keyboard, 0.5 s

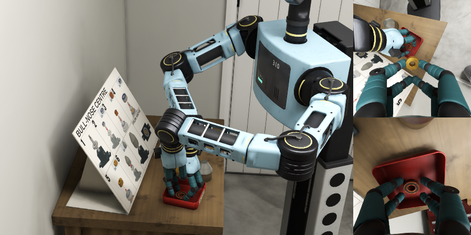R 35 1086 1365, -8 99 -15, 86 0 -50, 32, tips 19 -24 131, 19 24 131, -19 24 131, -19 -24 131. L 8 938 1273, 3 91 40, 21 39 -90, 18, tips 18 18 130, 19 -17 131, -19 -5 126, -19 6 127. Base. Camera 1108, 1 52 86, 100 -2 0

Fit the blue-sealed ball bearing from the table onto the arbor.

R> r33 w3 x1 L> x14
